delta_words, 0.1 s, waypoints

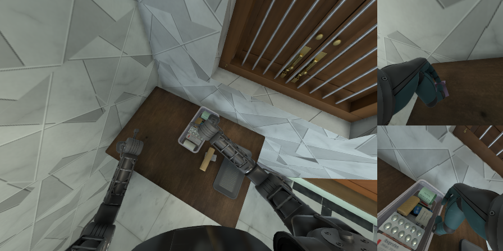R 126 724 285, 0 100 0, 50 0 86, 21, tips 17 22 106, 17 72 108, 6 43 74, -10 40 67. L -369 780 171, -1 98 19, 100 0 4, 0, tips 18 -37 105, 19 -50 107, 6 -44 64, -10 -42 56. Base. Head -6 69. Camera 1604, 0 93 36, 100 0 0

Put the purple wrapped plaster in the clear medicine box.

R right 10 up 3 near 3 ccw 14 tipleft 2 close 1t500500500i500500500m500501499r500500500 L right 16 up 33 away 1 cw 16t501491496i502507495m500500499r500500500 E500500
